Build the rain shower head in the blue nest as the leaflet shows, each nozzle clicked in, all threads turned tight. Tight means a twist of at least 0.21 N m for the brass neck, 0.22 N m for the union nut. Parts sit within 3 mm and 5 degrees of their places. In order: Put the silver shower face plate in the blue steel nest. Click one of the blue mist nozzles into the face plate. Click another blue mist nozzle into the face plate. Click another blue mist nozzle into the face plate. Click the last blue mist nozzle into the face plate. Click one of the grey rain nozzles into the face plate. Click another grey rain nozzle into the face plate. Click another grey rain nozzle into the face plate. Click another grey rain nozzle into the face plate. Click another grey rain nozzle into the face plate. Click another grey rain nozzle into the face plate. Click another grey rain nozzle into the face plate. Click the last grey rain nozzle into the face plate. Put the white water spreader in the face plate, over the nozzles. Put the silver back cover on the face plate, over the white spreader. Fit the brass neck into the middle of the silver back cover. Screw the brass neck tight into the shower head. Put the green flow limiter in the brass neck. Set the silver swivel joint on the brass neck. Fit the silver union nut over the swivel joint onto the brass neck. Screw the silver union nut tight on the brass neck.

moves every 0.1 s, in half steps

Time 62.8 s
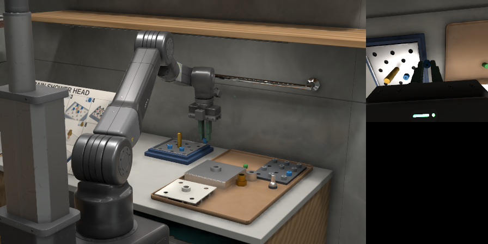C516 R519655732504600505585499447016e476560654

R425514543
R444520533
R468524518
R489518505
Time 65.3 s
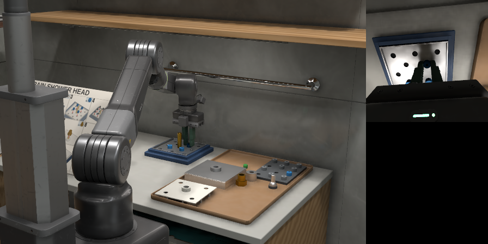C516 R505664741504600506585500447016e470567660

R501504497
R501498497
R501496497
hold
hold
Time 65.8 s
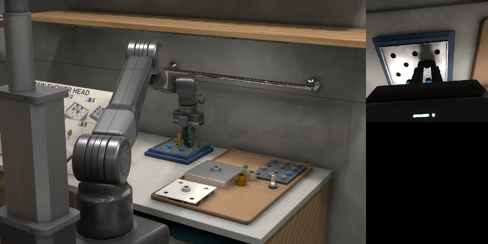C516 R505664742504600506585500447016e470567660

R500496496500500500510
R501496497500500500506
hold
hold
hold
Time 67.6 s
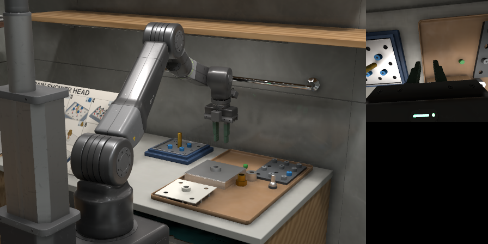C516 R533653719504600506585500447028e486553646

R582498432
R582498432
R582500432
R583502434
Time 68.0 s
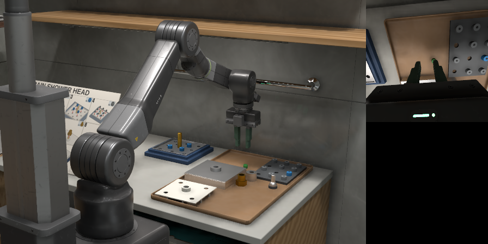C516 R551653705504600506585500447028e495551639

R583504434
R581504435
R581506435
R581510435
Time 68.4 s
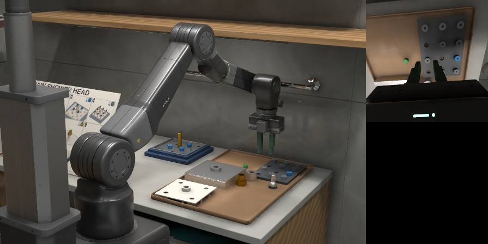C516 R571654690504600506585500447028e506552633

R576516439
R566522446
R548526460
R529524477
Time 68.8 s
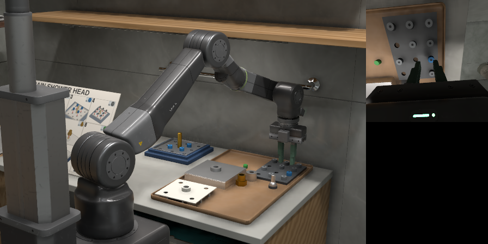C516 R586659678503600506585500447028e515557629

R510518489
hold
R497500499
hold
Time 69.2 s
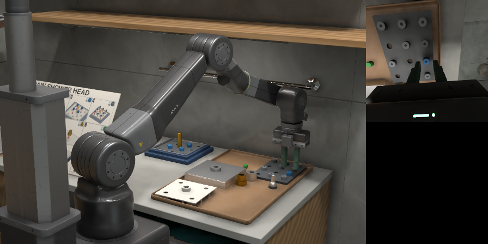C516 R587661677504600506585500447028e516559629

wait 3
R496498500
hold
hold
R498498501
hold
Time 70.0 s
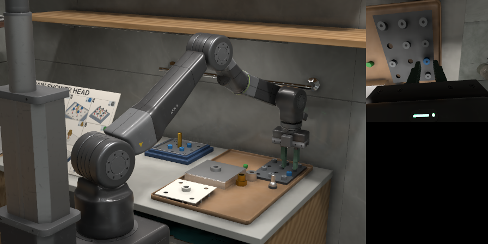C516 R587662677504600506585500447028e516559629

R497500499
R497508499
R498516501
R498522501
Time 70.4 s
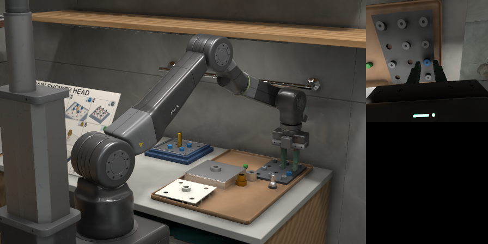C516 R587664677504600506585500447028e516560630

R497522499
hold
R499502498
hold
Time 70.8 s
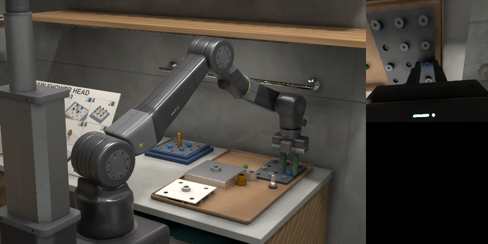C516 R587667677504600506585500447028e517561630

R497498499500500500472
hold
hold
hold
hold
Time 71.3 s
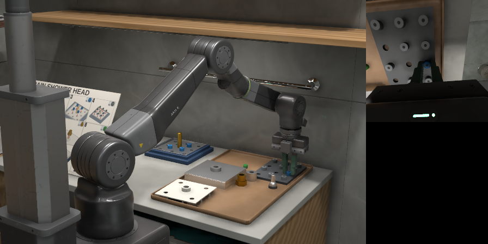C516 R587667677504600505585500447016e517561631

hold
R500492500
R498478501
R488464507
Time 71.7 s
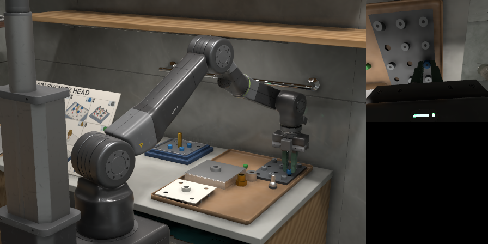C516 R587664678504600506585500447016e517560630

R469456520
R448458535
R429460552
R416466562
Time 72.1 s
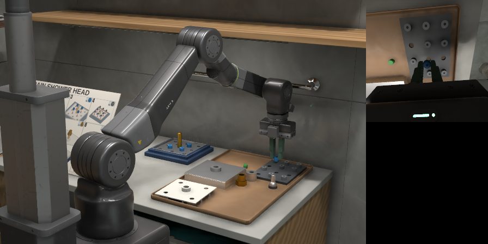C516 R575655687504600505585499447016e509554632

R410470565
R410474565
R410476565
R410480565
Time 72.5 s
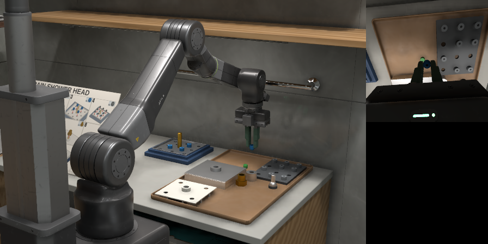C516 R556650701504600505585499447016e498550637

R411482566
R411480566
R410482565
R410484565
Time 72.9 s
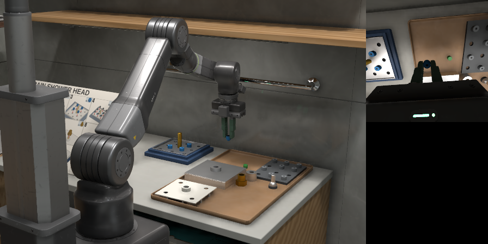C516 R537647715504600505585499447016e487549643

R411484566
R411486566
R410488565
R410492565
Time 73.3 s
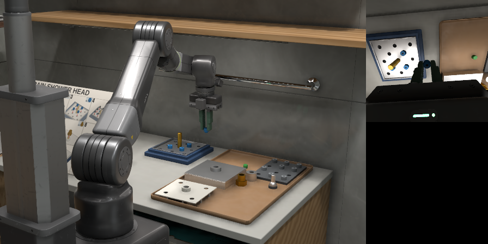C516 R517644730504600505585499447016e476552649

R411492566
R412498564
R414504563
R427516553
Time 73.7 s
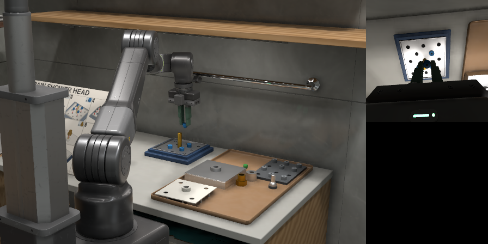C516 R499645744504600505585499447016e467560656

R449528537
R471544519
R490560507
R497562499
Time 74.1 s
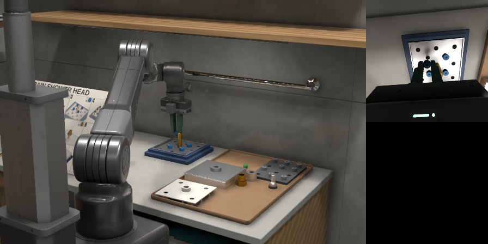C516 R493656749504600505585499447016e463567661

R501548497
R501528497
R501510497
hold
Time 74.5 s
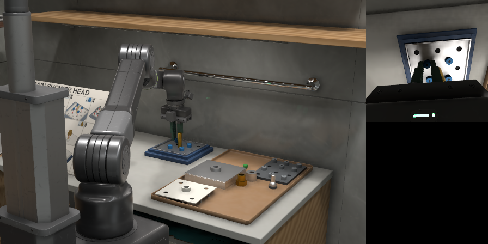C516 R493661749504600505585500447016e463570663

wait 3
R503498497
hold
R503496497
hold
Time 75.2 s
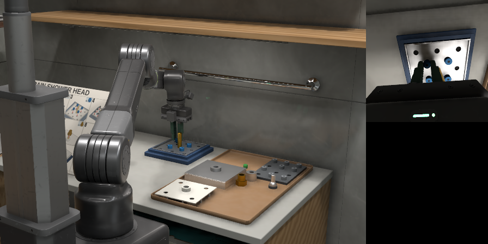C516 R493661748504600505585500447016e464570662

hold
hold
R500502496
R500506496
R500508496
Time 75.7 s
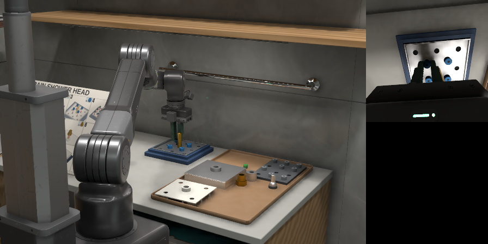C516 R494662748504600505585500447016e464570662

R501508497
R500510496
R500512496
R501516497
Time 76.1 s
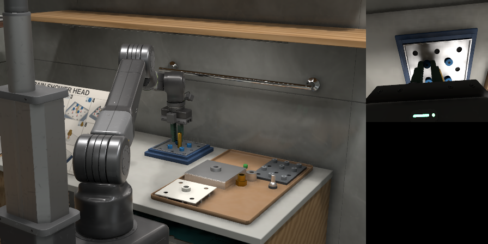C516 R494663748504600506585500447016e464571663

R501518497
hold
hold
R500502496
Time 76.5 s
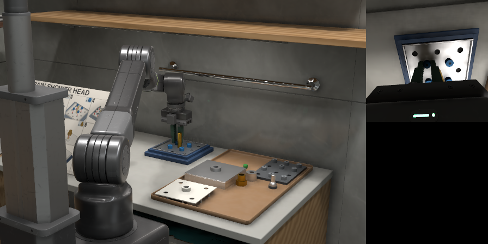C516 R494664748504600506585500447016e464572663

R500496496
hold
hold
hold
R501494497500500500510
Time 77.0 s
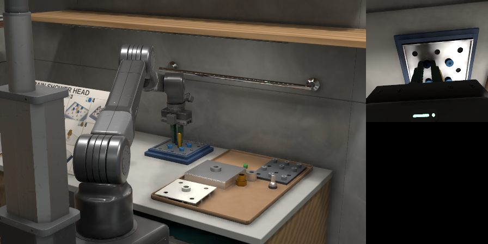C516 R494664748504600506585500447016e464571663

R501494497500500500506
hold
hold
R498498496
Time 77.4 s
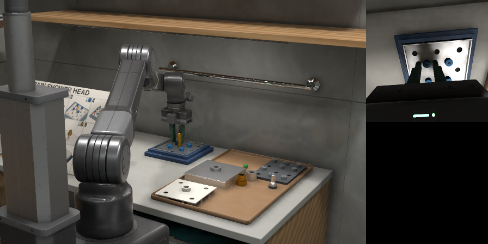C516 R494663748504600506585500447026e464571663

hold
hold
R501498497
R501490497
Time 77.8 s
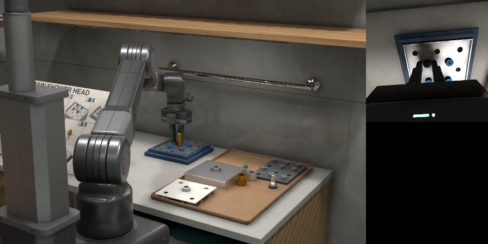C516 R494664748504600505585500447022e464571663

R501478497
R501458497
R501438497
R510432489
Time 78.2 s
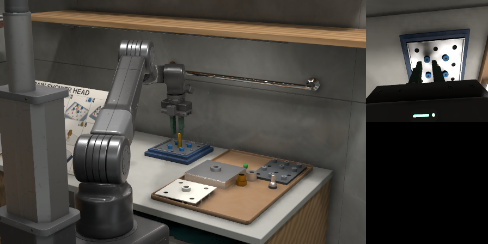C516 R494654748504600506585500447022e463567661

R528440475
R552452458500500500506
R570468444
R581482435
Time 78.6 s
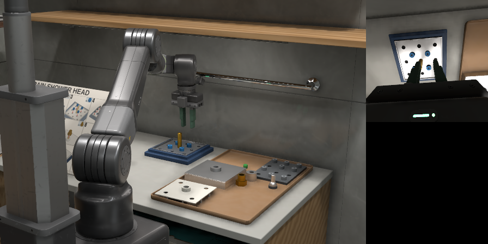C516 R503646740504600506585500447028e468558655

R584492431
R584500431498500501500
R584504431
R584508431496500502500
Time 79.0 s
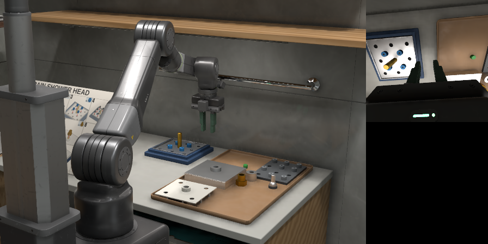C516 R521646726503600505585500448028e478552648

R582510432
R582514432498500501500
R582514432498500501500
R582514432496502502500
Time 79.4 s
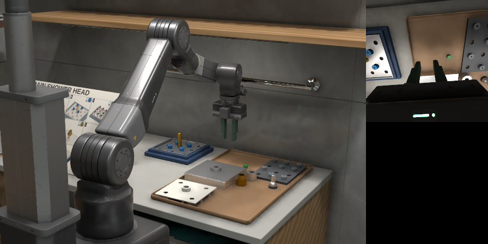C516 R539648712502600503585500448028e488550643

R580516433
R581520435496500502500
R581524435
R574530440498500501500
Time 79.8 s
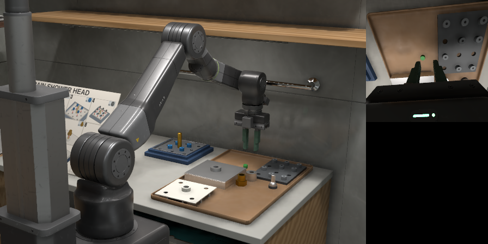C516 R557653698501600501585500447028e498552638

R564532446498500501500
R548532460
R528530475
R511520489
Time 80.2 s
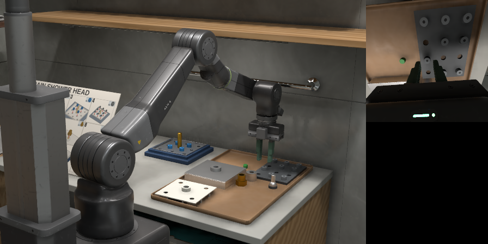C516 R568661689500600500585500447028e506556636

hold
hold
R497498499
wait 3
R496498502
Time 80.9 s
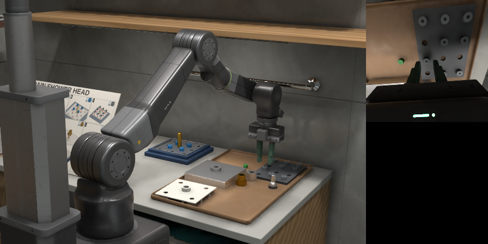C516 R568662689500600500585500447028e506557637

hold
hold
hold
R499508498
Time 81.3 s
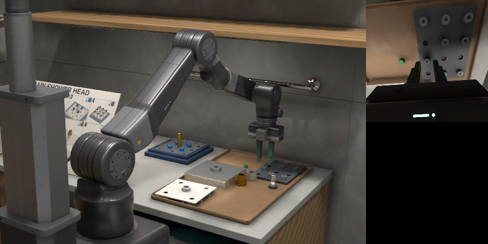C516 R568662690500600500585500447028e506557637

R499518498
R499524498
R499520498
R497512499
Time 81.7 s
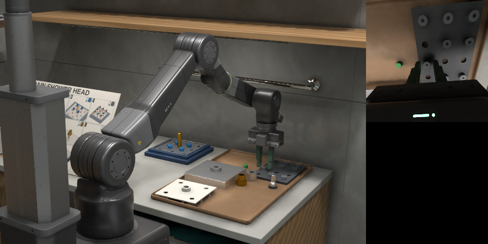C516 R568666689500600500585500447028e507559638

R497504499
hold
R499498498500500500472
hold
hold
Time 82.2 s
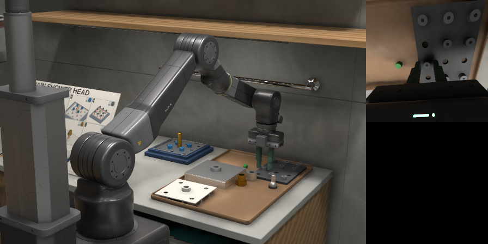C516 R568667689500600500585500447021e507559638

hold
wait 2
R497496499
R497486499
R496472500
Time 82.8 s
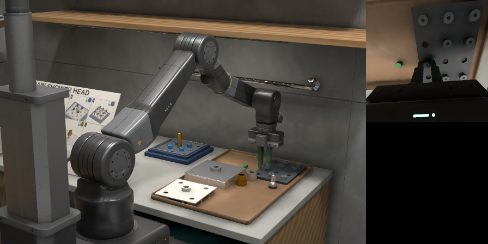C516 R568666689500600500585500447016e507559638

R480464509
R458464518
R432470529
R413476540
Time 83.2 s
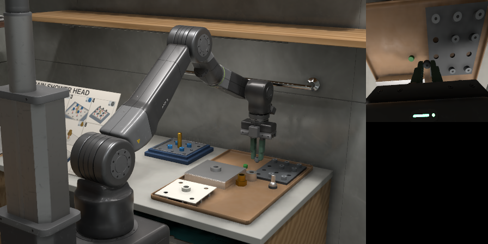C516 R560659693500600500585500447016e501553638

R403482544
R400488545
R400492545
R400492545
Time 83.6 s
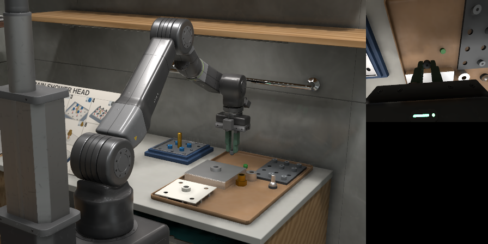C516 R541656702500600500585500447016e489549641

R400494545
R402498544
R402502544
R403504544
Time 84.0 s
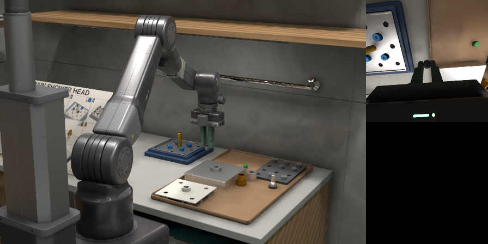C516 R517656713500600500585500447016e477548645

R409510541
R421516534
R447520523
R472520512
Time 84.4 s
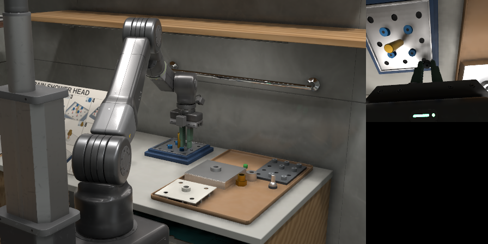C516 R501659721501600500585499447016e469550650

R492512501
hold
hold
R499498498
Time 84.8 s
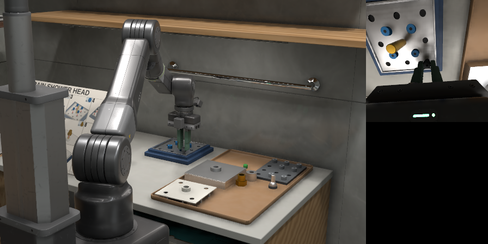C516 R500661721500600500585500447016e468551650

hold
R499502498
R501506497
R501506497
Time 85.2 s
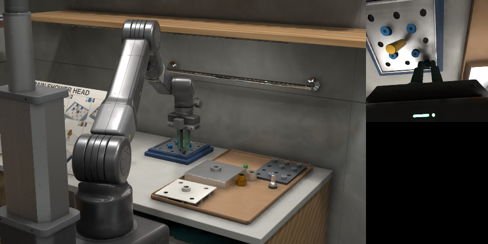C516 R500662721500600500585500447016e468552651

R501506497
R499510498
R499512498
R499516498
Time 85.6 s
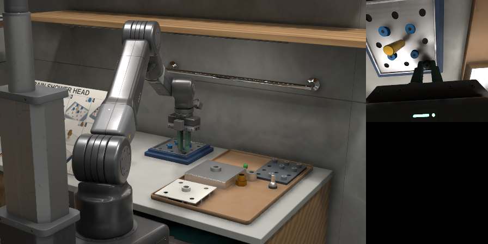C516 R500663721500600500585500447016e468552651

R499518498
hold
hold
R498502496
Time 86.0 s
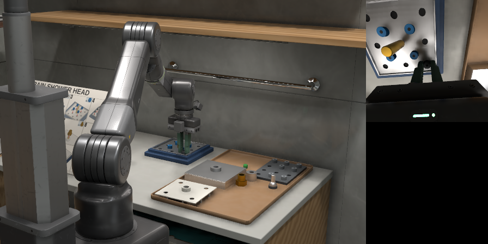C516 R500664722500600500585500447016e468553652

R498496496
R498494496
hold
hold
R498494496500500500510
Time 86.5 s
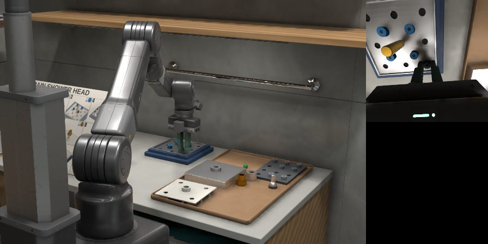C516 R500664721500600500585500447016e468552651

R499496498498500501506
hold
hold
R501490497
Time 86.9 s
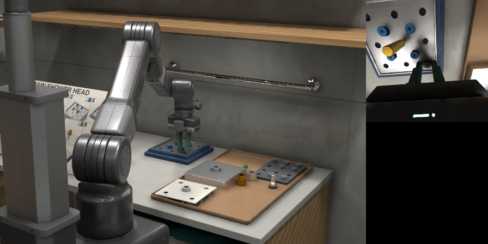C516 R500664721500600499585499447022e468553651

R501480497
R515472494502500499500
R537470484
R563474475502500499506
